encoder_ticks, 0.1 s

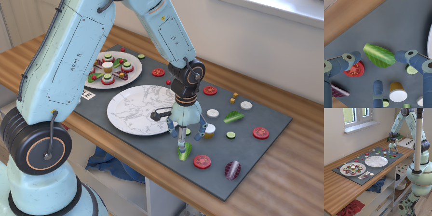R joints 14 24 124 3 27 -45, 379 -100 66, 0 0 -100, 88 47 0, 62, tips 0 -39 147, 34 19 146, -34 20 147. Torso joints 303. Base. Camera -267 -574 829, 59 51 -63, 65 -76 -2
2210,2317,3457,2079,2352,1541,62,0,-39,147,34,19,146,-34,20,147,303,0,0,2048

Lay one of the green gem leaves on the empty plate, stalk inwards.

2210,2316,3458,2079,2352,1550,63,0,-40,146,34,19,147,-34,19,147,303,0,0,2048
